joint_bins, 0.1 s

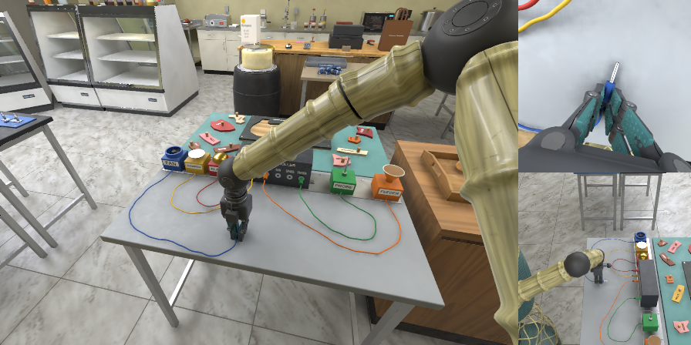R joints 123 -4 51 106 -60 -47 86, 571 205 18, 0 0 -100, 0 -100 0, 13. Torso joints 594. Camera 134 22 616, 76 20 -61, 26 -97 0

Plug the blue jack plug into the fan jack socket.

129 130 129 128 130 126 126 0 128
